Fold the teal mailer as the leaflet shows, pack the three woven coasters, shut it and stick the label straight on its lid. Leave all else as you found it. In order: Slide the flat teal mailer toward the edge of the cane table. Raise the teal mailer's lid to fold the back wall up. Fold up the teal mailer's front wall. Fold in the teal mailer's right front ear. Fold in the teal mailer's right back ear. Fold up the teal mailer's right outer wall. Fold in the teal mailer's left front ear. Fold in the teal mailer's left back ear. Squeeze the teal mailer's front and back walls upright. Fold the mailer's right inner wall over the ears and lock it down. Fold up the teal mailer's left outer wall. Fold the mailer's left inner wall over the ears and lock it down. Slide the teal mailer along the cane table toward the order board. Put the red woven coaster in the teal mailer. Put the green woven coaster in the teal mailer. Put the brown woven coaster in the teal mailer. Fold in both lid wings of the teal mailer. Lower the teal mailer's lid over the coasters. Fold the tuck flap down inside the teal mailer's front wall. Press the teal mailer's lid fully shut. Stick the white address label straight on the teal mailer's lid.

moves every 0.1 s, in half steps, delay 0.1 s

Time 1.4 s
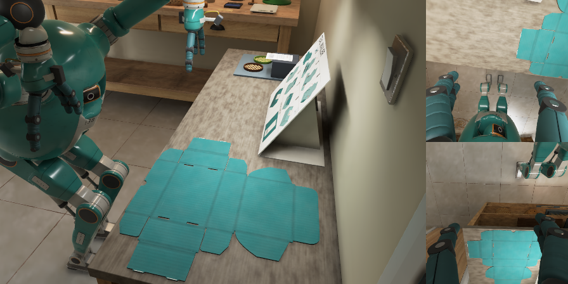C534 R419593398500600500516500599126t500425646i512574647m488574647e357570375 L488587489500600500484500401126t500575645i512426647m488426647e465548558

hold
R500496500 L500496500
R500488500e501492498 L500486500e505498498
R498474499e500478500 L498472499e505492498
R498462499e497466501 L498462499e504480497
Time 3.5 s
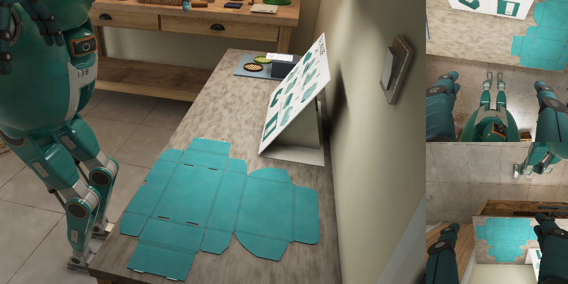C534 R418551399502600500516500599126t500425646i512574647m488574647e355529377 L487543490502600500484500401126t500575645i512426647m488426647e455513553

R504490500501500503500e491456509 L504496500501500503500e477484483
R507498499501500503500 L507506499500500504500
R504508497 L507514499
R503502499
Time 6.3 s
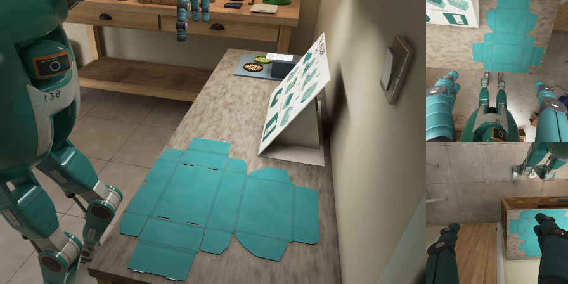C534 R416550334500600500523500597126t500425646i512574647m488574647e350523319 L490544421500600500478500402126t500575645i512426647m488426647e458511486

B508470495
B507472496
B506475496
B505479497
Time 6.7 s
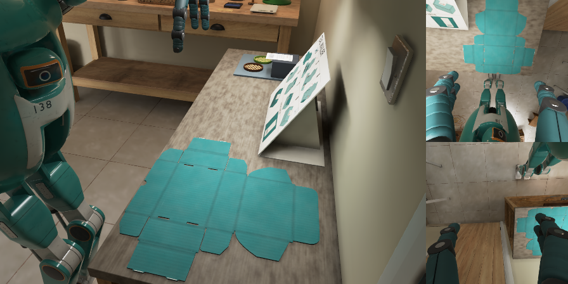C534 R415550320500600500524500597126t500425646i512574647m488574647e348523306 L490544406500600500477500403126t500575645i512426647m488426647e459511471

B505482497
B504486498
B503490499
B501494499
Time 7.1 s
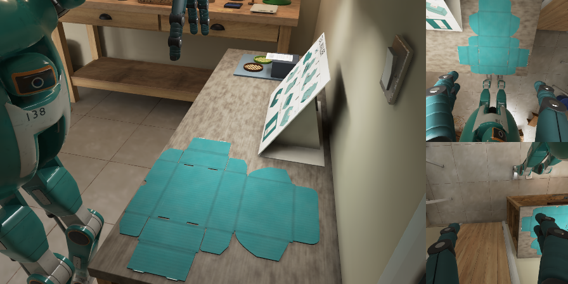C534 R414550312500600500525499597126t500425646i512574647m488574647e347523297 L490544397500600500476500403126t500575645i512426647m488426647e459511461

hold
hold
hold
hold
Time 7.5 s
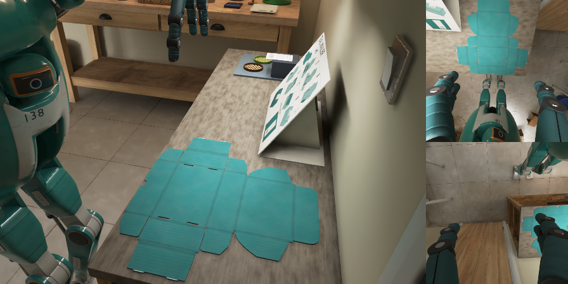C534 R413550312500600500525500597126t500425646i512574647m488574647e347523296 L490544397500600500476500403126t500575645i512426647m488426647e459511460

hold
hold
hold
hold
hold
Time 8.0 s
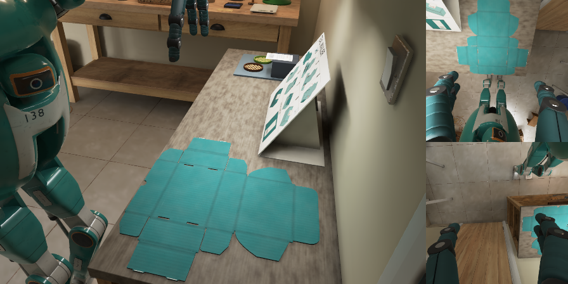C534 R413550312500600500525500597126t500425646i512574647m488574647e347523297 L490544397500600500476500403126t500575645i512426647m488426647e459511460

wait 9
R501502498
R500504496
R500504496501500498500
R499506493
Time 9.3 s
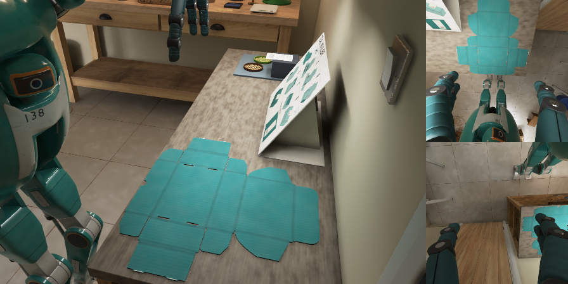C534 R414551311501600500525500597126t500425646i512574647m488574647e347523296 L490544396500600500476500403126t500575645i512426647m488426647e459511460

R500508491501502498500
R502512488501502498500
R503514486500500496500
R501516485500500496500e492516494
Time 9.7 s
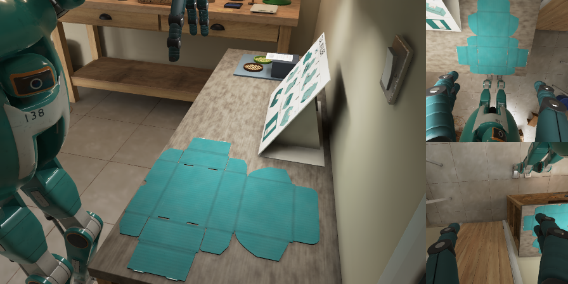C534 R414553309502600501525498597126t500425646i512574647m488574647e345524296 L490544396500600500476500403126t500575645i512426647m488426647e459511460

R501518485502500496500e492522494
R504520484503500495500e492522494
R507526483503500495500e492524494
R508526484503498495500e492524494
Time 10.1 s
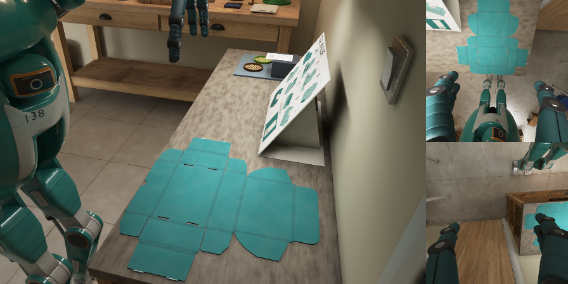C534 R415557306506600503525496597126t500425646i512574647m488574647e344528295 L490544396500600500476500403126t500575645i512426647m488426647e459512460

R510532485505498496500e495526493
R512534486506496494500e498530492
R515538490506496494500e500534491
R518542492506494494500e505536491
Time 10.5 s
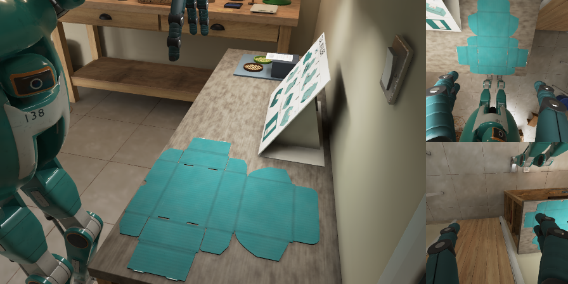C534 R417565302510599507522491597126t500425646i512574647m488574647e343536293 L490544396500600500476500403126t500575645i512426647m488426647e459511460

R523544494506492494500e507540490
R528546499506490494500e512540490
R533546506506488494500e519538490
R536548513506486494500e523540492 Le500500500
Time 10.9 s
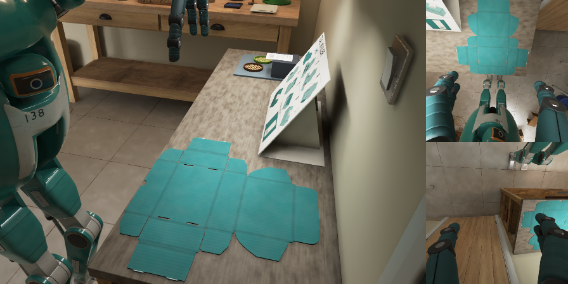C534 R422574302513599511516487598126t500425646i512574647m488574647e344542292 L490544396500600500476500403126t500575645i512426647m488426647e459511460

R542550518506484492500e526544494
R544550524506482494500e535544494
R548548533506480494500e541538495
R552546539504478493500e545532497
